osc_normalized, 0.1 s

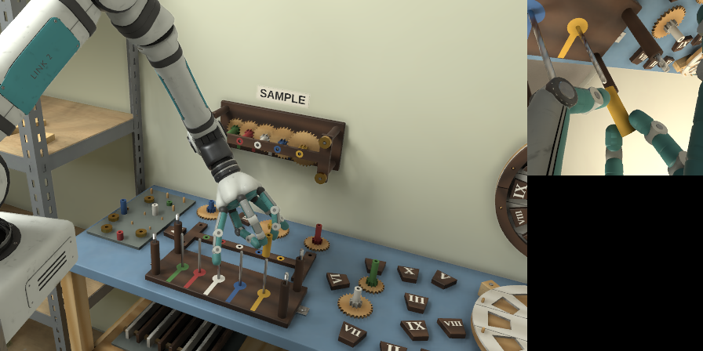R 406 -377 149, -43 -59 -69, -41 -55 73, 29, tips 0 -22 145, 101 -33 138, 14 17 146, -15 18 146, -102 -33 138. Base. Camera -422 -462 688, 90 10 -43, 14 -99 6

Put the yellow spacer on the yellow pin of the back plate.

[0.005, -0.003, -0.014, 0.000, 0.000, 0.000, 0.66, 0.000, 0.000, 0.000, 0.000, 0.000, 0.000, 0.000, 0.000, 0.000, 0.000, 0.000, 0.000, 0.000, 0.000, 0.000, 0.000, 0.000, 0.000]
